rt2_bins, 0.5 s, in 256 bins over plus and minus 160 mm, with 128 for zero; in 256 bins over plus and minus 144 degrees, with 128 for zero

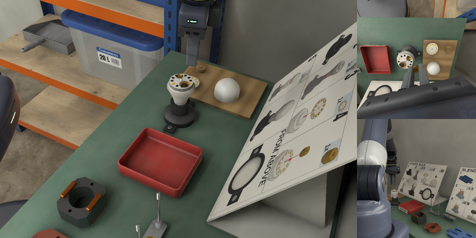R 520 198 141, 0 -1 -100, 14 99 -1, 14. Camera 493 -394 547, 1 71 -70, 100 2 3

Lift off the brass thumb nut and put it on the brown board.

0 171 191 113 128 128 82 233
